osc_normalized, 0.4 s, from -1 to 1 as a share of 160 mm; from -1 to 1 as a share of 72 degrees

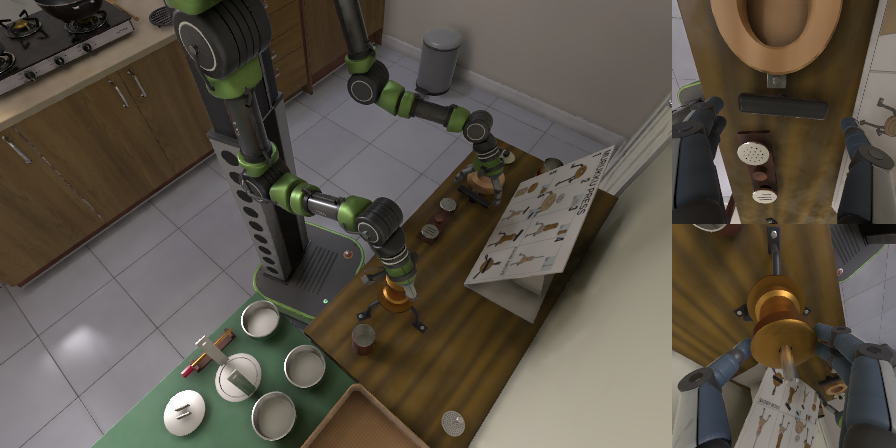R 472 -286 1057, 6 24 -97, -76 63 11, 63, tips 0 -41 145, 12 39 147, -12 40 147. L 593 177 933, 0 0 -100, 94 -35 0, 126, tips 0 74 145, 12 -73 147, -12 -73 147. Base. Camera 516 -705 1901, -25 50 -83, 91 41 -3

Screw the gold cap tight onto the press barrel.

[-0.007, 0.000, 0.002, -0.001, -0.002, -0.456, 0.25, 0.000, 0.013, -0.007, 0.000, -0.006, -0.006, 0.000, -0.013, -0.006, -0.002, 0.000, 0.001, 0.000, 0.000, 0.000, -1.00, 0.000, 0.000, 0.000, 0.000, 0.000, 0.000, 0.000, 0.000, 0.000, 0.000, 0.000, 0.000]
